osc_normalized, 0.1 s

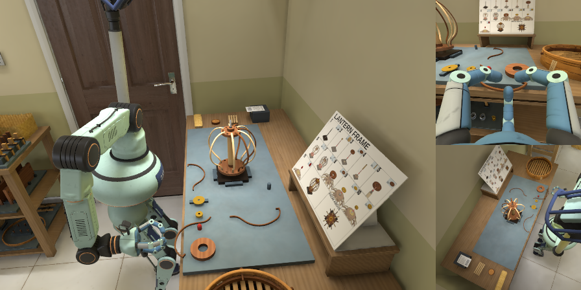R 145 -401 77, 100 9 0, 7 -86 -51, 25, tips 0 -20 132, 18 10 132, -18 10 132. Base. Camera 310 -1094 851, 4 85 -52, 100 -7 -5

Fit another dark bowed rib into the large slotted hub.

[0.003, 0.002, -0.056, -0.002, -0.008, -0.001, 0.65, 0.000, 0.000, 0.000, 0.000, 0.000, 0.000, 0.000, 0.000, 0.000, 0.000, 0.000, 0.000]
